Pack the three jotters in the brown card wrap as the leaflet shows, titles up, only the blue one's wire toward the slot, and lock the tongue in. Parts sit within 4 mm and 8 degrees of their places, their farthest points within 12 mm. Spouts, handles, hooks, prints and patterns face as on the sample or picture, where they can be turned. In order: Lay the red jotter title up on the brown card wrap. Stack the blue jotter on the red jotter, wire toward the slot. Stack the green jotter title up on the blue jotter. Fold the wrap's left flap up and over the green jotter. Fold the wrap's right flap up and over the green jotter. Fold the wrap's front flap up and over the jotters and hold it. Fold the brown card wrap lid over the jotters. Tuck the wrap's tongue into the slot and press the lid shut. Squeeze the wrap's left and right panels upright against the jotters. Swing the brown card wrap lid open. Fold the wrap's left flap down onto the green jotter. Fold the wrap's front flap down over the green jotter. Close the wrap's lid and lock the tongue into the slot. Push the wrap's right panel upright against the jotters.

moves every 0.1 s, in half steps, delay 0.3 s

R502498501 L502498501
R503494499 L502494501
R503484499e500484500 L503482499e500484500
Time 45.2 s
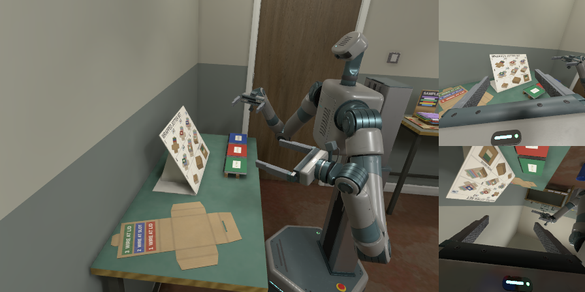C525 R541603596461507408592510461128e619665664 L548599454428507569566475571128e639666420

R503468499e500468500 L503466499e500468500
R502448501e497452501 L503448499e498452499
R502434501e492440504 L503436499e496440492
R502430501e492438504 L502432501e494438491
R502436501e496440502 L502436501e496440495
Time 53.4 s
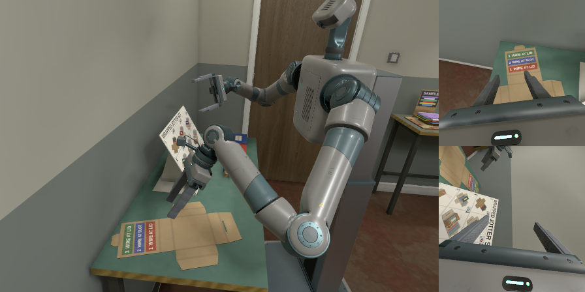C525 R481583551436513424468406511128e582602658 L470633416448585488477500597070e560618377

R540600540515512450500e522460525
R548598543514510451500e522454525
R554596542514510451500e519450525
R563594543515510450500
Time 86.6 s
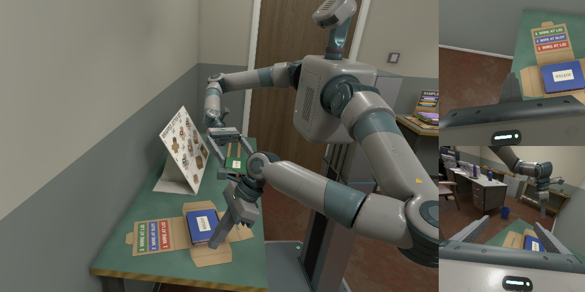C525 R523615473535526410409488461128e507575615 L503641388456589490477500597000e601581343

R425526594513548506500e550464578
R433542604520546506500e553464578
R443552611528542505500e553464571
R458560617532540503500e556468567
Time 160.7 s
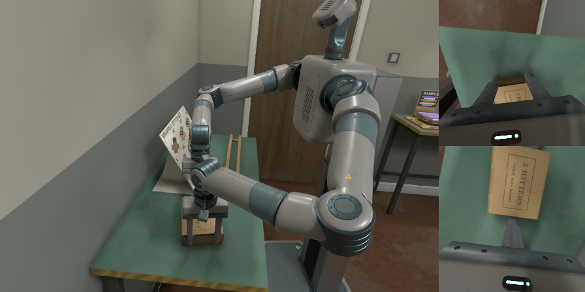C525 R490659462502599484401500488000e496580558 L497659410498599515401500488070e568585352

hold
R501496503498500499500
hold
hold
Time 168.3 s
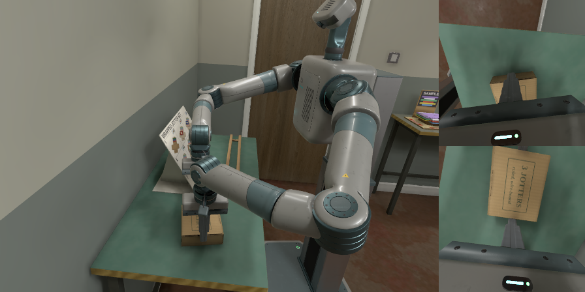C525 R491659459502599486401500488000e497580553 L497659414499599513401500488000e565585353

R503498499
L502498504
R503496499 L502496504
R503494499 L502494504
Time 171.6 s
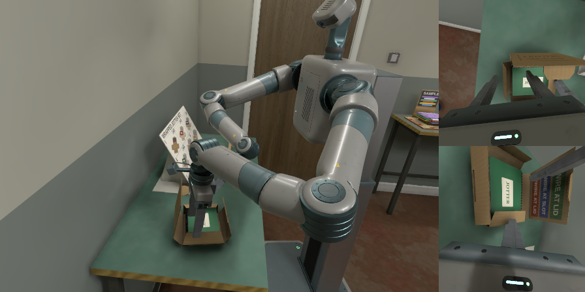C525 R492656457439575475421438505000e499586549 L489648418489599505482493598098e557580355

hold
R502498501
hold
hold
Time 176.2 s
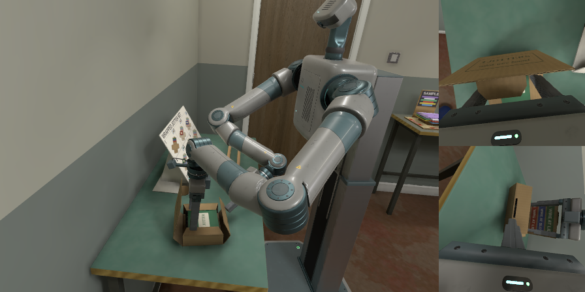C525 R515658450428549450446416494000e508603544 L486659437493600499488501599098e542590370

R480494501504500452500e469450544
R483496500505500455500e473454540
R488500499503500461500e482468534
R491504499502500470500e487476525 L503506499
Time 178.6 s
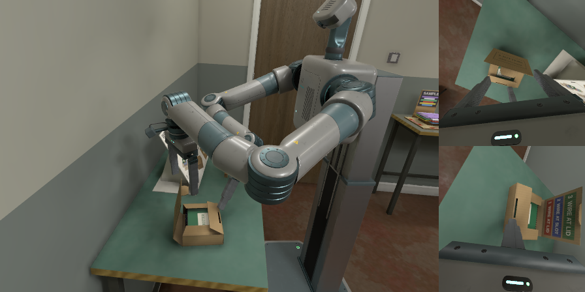C525 R510657449459578454415449490000e500591555 L477622437509599511436497576122e531572373

L433510520516422477500
L430516527514422476500
L431522530514424476500
L440530527513430477500
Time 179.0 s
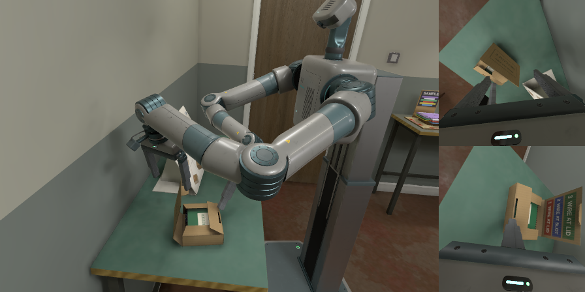C525 R510657449459578454415449490000e500591555 L466622438515596525410503543122e527574377

L459540518511436481500
L481544504510448485500
L501544496507462490500
L519534494504478491500
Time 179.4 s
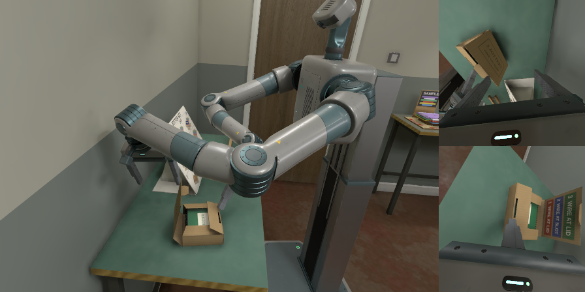C525 R510657449459578453415449490000e500591555 L456627442515591538401514505122e524577383

L534526499502490489500
L547522506502496482500
L559526509504500476500
L568536508503500471500
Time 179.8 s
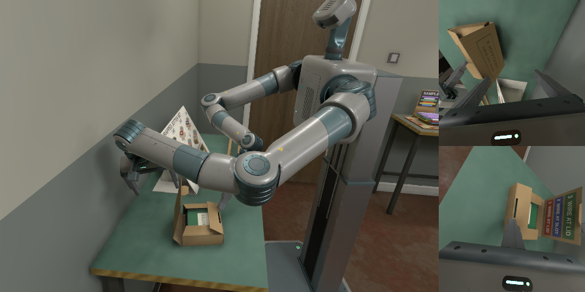C525 R510657449459578454415449490000e500591555 L457633441514589544403520489122e527581381

L574542509504500466500
L576550509503500468500
L578554510503500471500
L574554509
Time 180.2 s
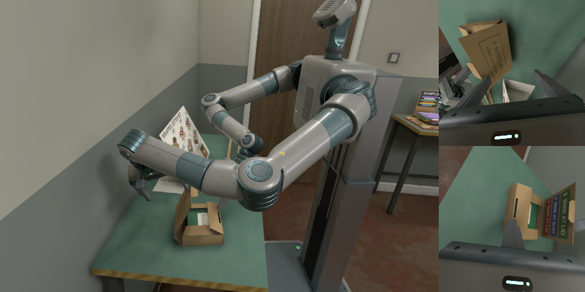C525 R510657449459578453415449490000e500591555 L467638442526585546407534489122e529585380

L568552508
L554546506499500502500
L543540505499500509500
L531534504497500515500
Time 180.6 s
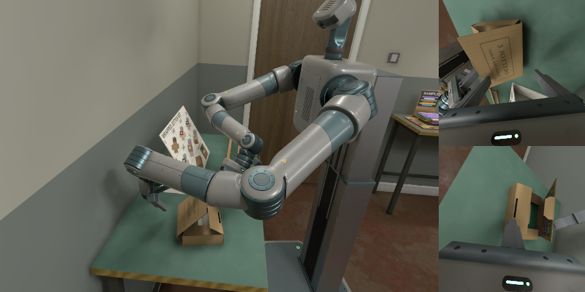C525 R510657449459578453415449490000e500591555 L479647444536581547412546489122e533591379

L522526503498500518500
L515520503499502516500
L509514501500502514500
hold
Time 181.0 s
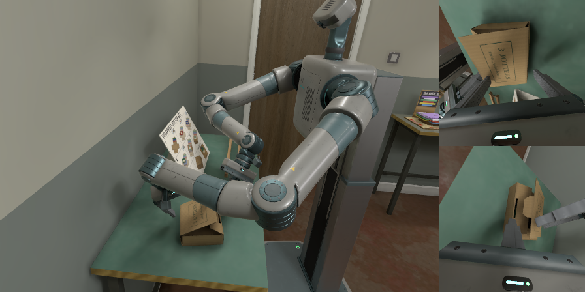C525 R510657449459578454415449490000e500591555 L485653445531583546409540488122e539593374

hold
L502500501501500503500
hold
hold
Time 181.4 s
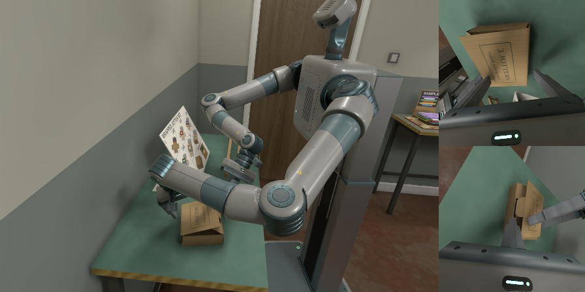C525 R510657449459578454415449490000e500591555 L486655445526585545407535489122e542594372

hold
R502514501 L501496503499500497500
R503512502 L499496502500500493500
R506512502
R511512502
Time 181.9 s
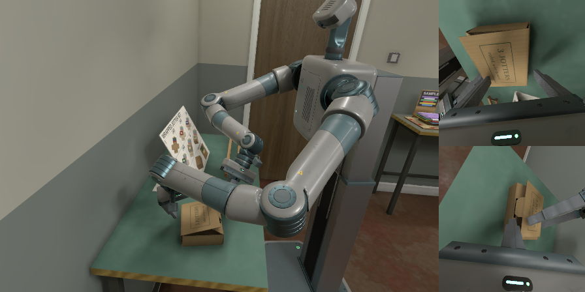C525 R510657449459578453415449490000e500591555 L486655445526585546407534489122e542594372

R512512504
R513512502 L502500501499500504500
L502502501499500509500
R506512502 L500506500498500513500
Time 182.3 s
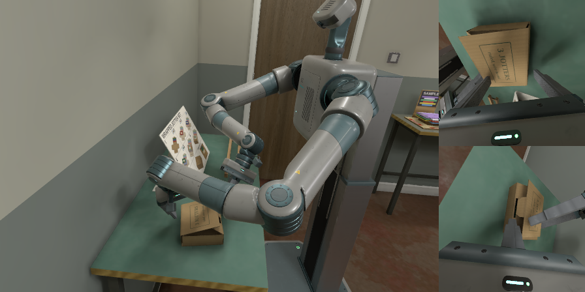C525 R510657449458578454415449490000e500591555 L485655445528584546408537489122e541594373

hold
hold
hold
L501500503499500502500
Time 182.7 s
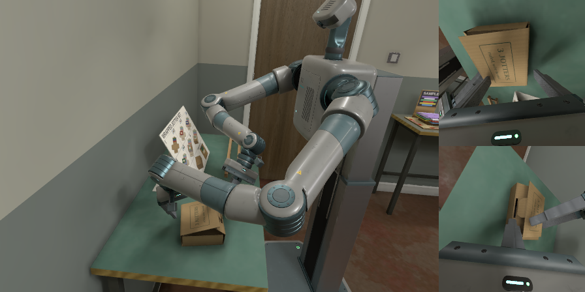C525 R512657449459578454415449490000e500591555 L485655445525586545406533489122e543594371

hold
hold
hold
R497510501 L503500502
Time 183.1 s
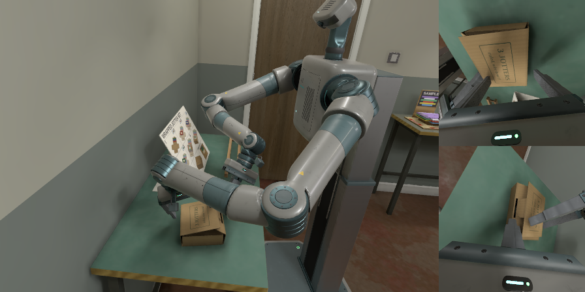C525 R512657449459579454414449490000e500591555 L485656444523586545406531489122e543594371

R494510501 L505500503
L505502503501500503500
L503502502500500507500
L502504501499500509500
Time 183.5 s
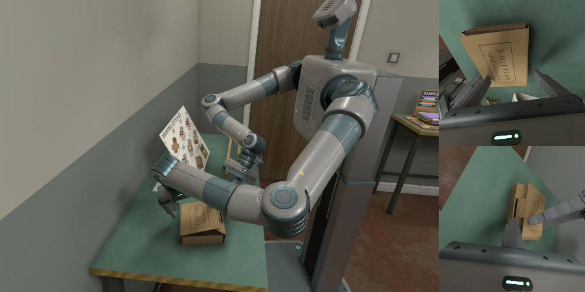C525 R511657449459579454414449490000e500591555 L485656445523586545406531489122e543594371

L502504501498500511500
hold
L502502501499500504500
hold
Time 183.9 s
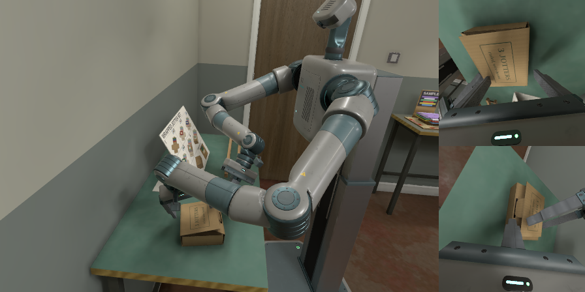C525 R511657449459579454414449490000e500591555 L486656445520587544405528489122e544594370

hold
hold
R501510503500500514500 L506500502501500503494
R501508503497500529500 L513500502
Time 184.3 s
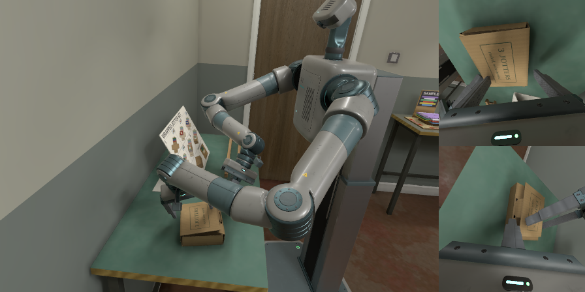C525 R511657449459579454414449490000e500591555 L486656445518588544404526489122e545594369

R501508503496500541500 L519500504498500506500
R502506501495500545500e521536466 L521500505498500506500
R502508501497500547500 L519502504499500509500
R502508501495502545500 L515504503498500511500
R499508502495502545500 L511506502499500512500
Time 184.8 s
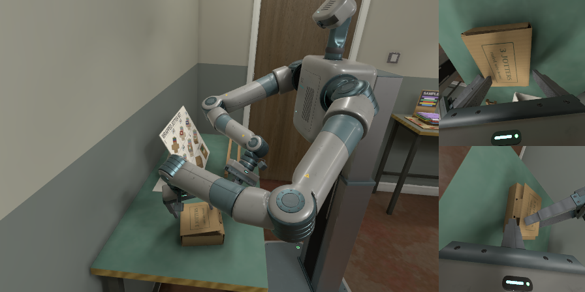C525 R511657449447570452423436491000e503596552 L487656445517588544404524488116e547594368

R499510502496500541500e523530467 L508508503498500513500
R502510501497500529500 L505512503500500514500
L503514502498500513500
L502516501498500513500
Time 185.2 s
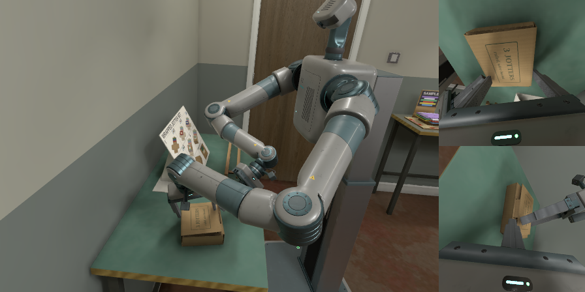C525 R511657449431553451442419493000e507602546 L489657445512589544403519488116e550594365

L501516503498500513500
L501522503498500513500
L501526503498500513500
L502528501
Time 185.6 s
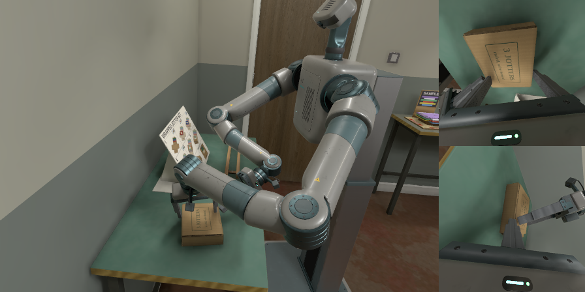C525 R511658449426546450450413494000e508603544 L490658445506590543402513488117e553594364

hold
hold
hold
hold
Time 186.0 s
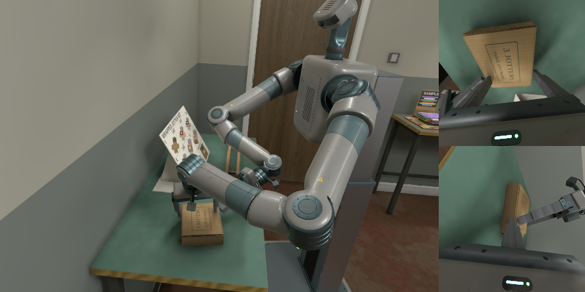C525 R511658449426546450450413494000e508603544 L490658445504590544401511488117e554594363

hold
R499498502
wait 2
R509496508501500491500 L501524503496500509500
R518494517504500481500 L501520503495500507500
R520494531505502467500 L499516502
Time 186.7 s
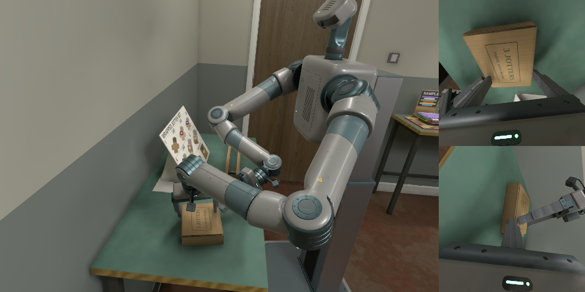C525 R511658449426546450450413494000e508603544 L490658445505590544401511488116e553595363

R516494540507502458500e475470553 L499512502495500507500
R509492547508504452500e471460560 L499512502497500508500
R505490549510504451500e470452564
R505490549511504449500e471450567
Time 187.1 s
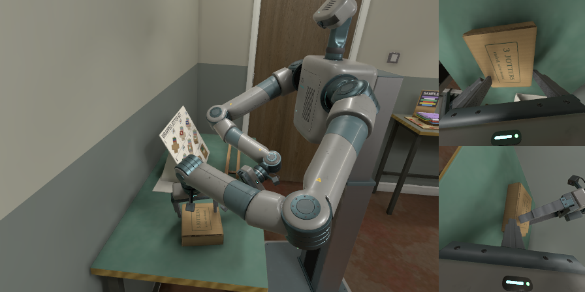C525 R513658452432555452441420493000e506601549 L490658445506590544402513488117e553595364

R505490549511504449500
R499492548512504450500
R486496541514504451500
R465502534516504453500
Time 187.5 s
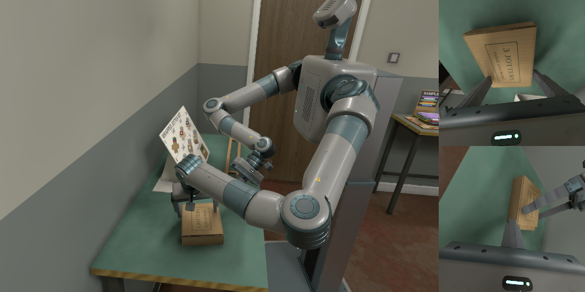C525 R514657460448574457421439490000e501593559 L490658445506590543401512488117e553594364

R444506525520504453500
R431508518522504454500
R425508514523504453500
R423508510523506455500
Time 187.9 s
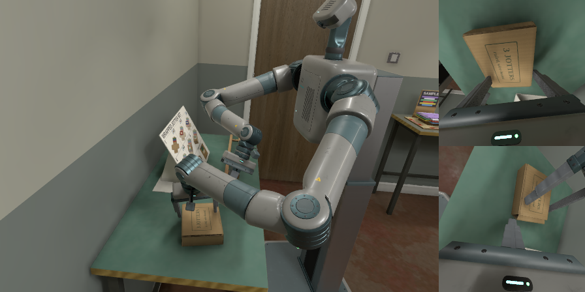C525 R511657466469588465408463488000e497585567 L490658445506590543401512488117e553594364

R424508504521506459500
R437510489519504469500
R452512474514502483500
R473508465
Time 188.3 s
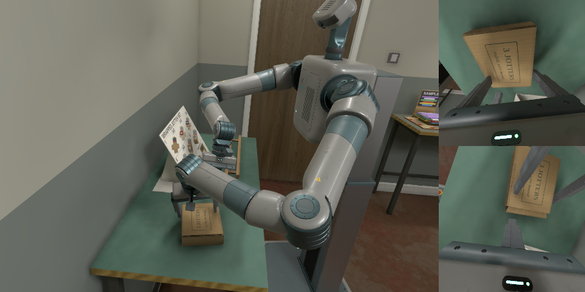C525 R498659468492597478401488487000e495577565 L490658445506590543401512488117e553594364

R489504466506500499500
R498498472
R503496475
R504496481
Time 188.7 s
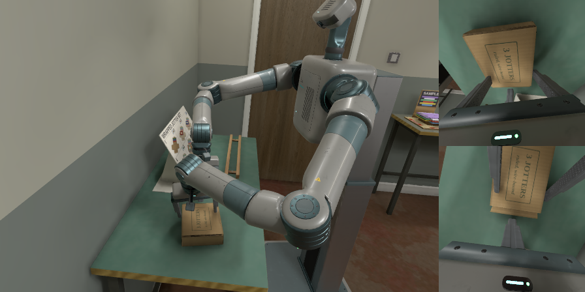C525 R491660464502599485401500488000e495577556 L490658445506590543401512488117e553594364

R503498485
hold
hold
hold
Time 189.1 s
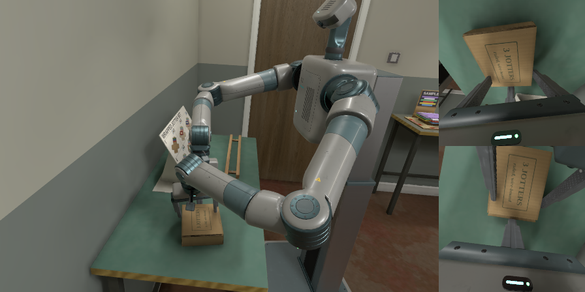C525 R491660460502599487401500488000e496577552 L490658445506590543401512488117e553594364

R501498506 L499508502498500506500
R501498513 L499502502
R498496520497500501500e496492524 L499498502
R498490528496500499500 L499492502
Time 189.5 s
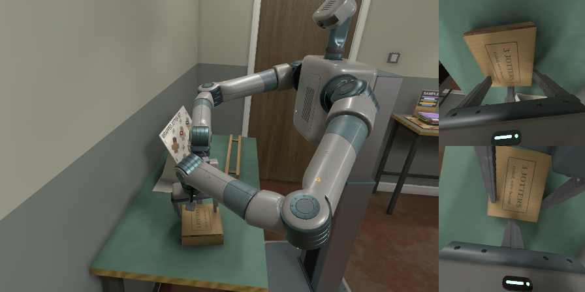C525 R491660459502599486401500488000e496577552 L490658445506590543401512488117e553594364

R500482529491500499500 L497486501499500504500
R503476527491500499500 L494480501
R504480519491500499500 L496482502
R505488511 L499488502
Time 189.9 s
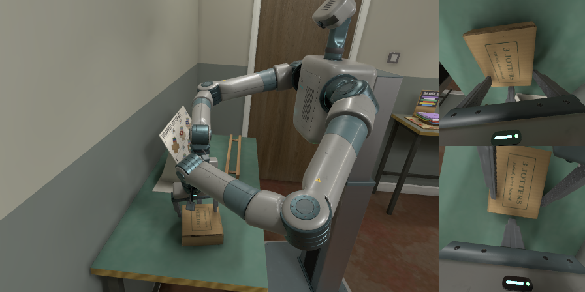C525 R490659462502599484401500488000e495576557 L490657445505590543401511488116e553594363

L502494501
R503498502500500500500
hold
hold
